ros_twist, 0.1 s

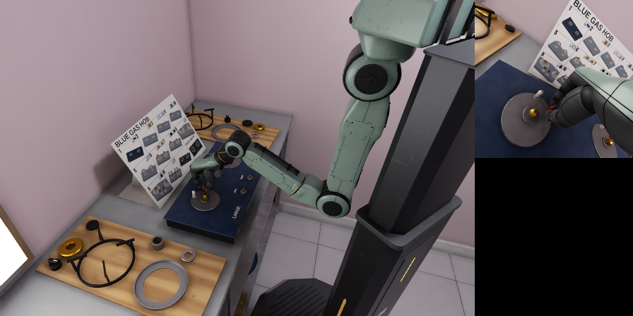R 450 268 88, 4 2 -100, 88 47 4, 1, tips 20 41 149, 22 69 151, 8 54 76, -13 51 67. Base. Camera -322 630 865, 66 -44 -61, -54 -84 1

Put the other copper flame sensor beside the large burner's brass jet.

twist: {linear: {x: 0.000, y: 0.000, z: 0.000}, angular: {x: 0.00, y: 0.00, z: 0.00}}
gripper: {position: 0.001}
thumb: {thumb_x: 0.000, thumb_y: 0.000, thumb_z: 0.000}
index: {index_x: -0.002, index_y: 0.009, index_z: -0.005}
middle: {middle_x: 0.000, middle_y: 0.000, middle_z: 0.000}
ring: {ring_x: 0.000, ring_y: 0.000, ring_z: 0.000}
cmd_vel: {linear: {x: 0.000, y: 0.000}, angular: {z: 0.00}}
